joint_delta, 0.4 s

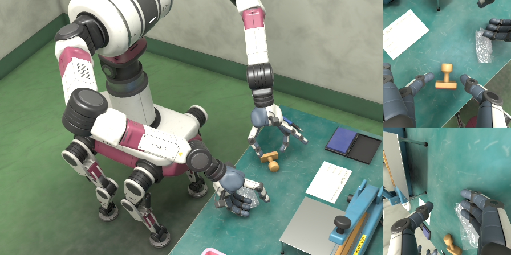R joints 111 47 50 85 -106 -20 -145, 742 -300 44, 60 22 -77, -72 -26 -64, 55, tips 0 -37 145, 23 35 147, 0 35 147, -23 35 147. L joints 110 -5 57 60 108 41 -75, 701 -116 69, 29 -31 -91, -72 -69 0, 52, tips 0 36 145, 23 -103 129, 0 -34 147, -23 -102 129. Torso joints 145. Camera 1226 -1113 1268, -46 56 -69, 83 54 -12

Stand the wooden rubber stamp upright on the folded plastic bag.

R500500500499501501499499t500500500i500500500m500500500r500500500 L487484502469506515490482t500491498i500504503m500514497r500502502
